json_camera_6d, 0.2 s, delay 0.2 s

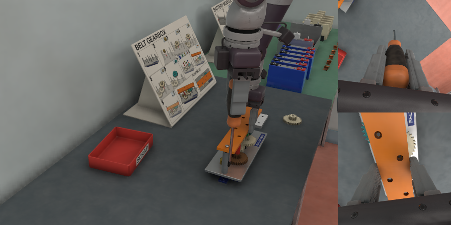R 206 36 1163, -3 88 47, 90 23 -38, 48. L 130 -17 800, -1 88 47, 10 47 -88, 30. Base. Camera 1541, 2 -88 -47
{"right": {"position": [0.206, 0.036, 1.163], "rotation": [0.444, -0.409, 0.797, 0.896, 0.230, -0.381], "gripper": 0.048}, "left": {"position": [0.130, -0.017, 0.800], "rotation": [0.995, -0.034, 0.090, 0.096, 0.474, -0.876], "gripper": 0.030}, "base": [0.000, 0.000, 0.000]}

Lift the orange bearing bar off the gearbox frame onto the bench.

{"right": {"position": [0.206, 0.025, 1.157], "rotation": [0.443, -0.408, 0.798, 0.896, 0.231, -0.379], "gripper": 0.038}, "left": {"position": [0.130, -0.017, 0.799], "rotation": [0.995, -0.034, 0.090, 0.096, 0.474, -0.875], "gripper": 0.021}, "base": [0.000, 0.000, 0.000]}
